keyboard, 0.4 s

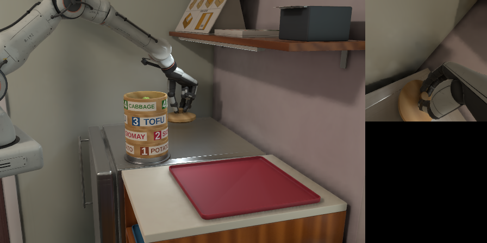R -11 363 1589, 0 100 0, 72 0 70, 18, tips 22 46 176, 34 86 178, 9 86 178, -14 58 83, -31 58 75. Base. Camera 440, 0 26 97, 100 0 0

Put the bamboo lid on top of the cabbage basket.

> a14 r44 s54 q2 x15 thumb 0 5 -2 index 0 -3 -1 middle 0 -3 -1 ring 0 2 -1 little 0 0 -1
